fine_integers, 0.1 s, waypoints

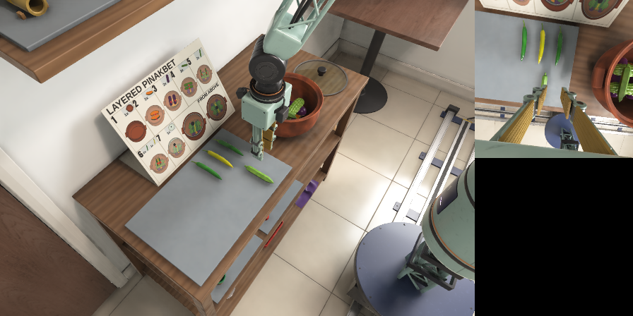R 668 238 891, 0 -2 -100, 0 -100 2, 40. Camera 358 786 1703, 35 -47 -81, -81 -59 -1
66755,23788,89066,31252,-54,-11,3975

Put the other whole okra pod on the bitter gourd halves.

65977,26947,85759,31431,-79,-25,3976
